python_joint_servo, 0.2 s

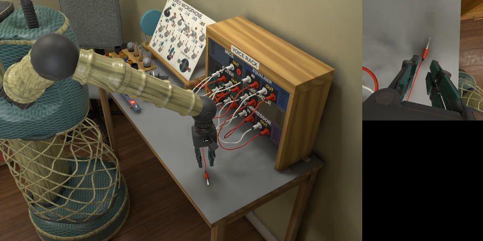R joints 137 32 21 102 -51 -50 107, 760 -304 877, 4 1 -100, -97 -25 -5, 27. Torso joints 530. Camera 834 -1209 1827, -13 75 -65, 99 15 -3
arm.servo_j([2.397, 0.562, 0.370, 1.786, -0.898, -0.869, 1.875])
arm.gripper.move(0.027)
torso.move(0.530)

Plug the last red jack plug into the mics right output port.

arm.servo_j([2.395, 0.561, 0.367, 1.789, -0.906, -0.859, 1.875])
